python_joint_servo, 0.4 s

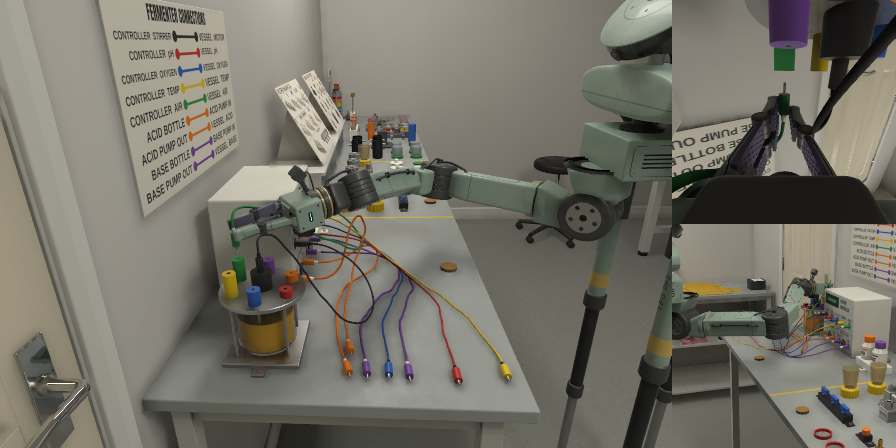R joints 37 92 -79 99 33 -35 -121, 935 239 220, 84 53 -13, -53 85 -1, 13. Torso joints 596. Base. Camera 692 969 528, 9 -92 -37, -100 -8 -4
arm.servo_j([0.642, 1.605, -1.376, 1.726, 0.577, -0.617, -2.109])
arm.gripper.move(0.013)
torso.move(0.596)
base.move(0.000, 0.000, 0.000)

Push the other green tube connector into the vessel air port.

arm.servo_j([0.643, 1.600, -1.383, 1.729, 0.563, -0.618, -2.111])
arm.gripper.move(0.000)
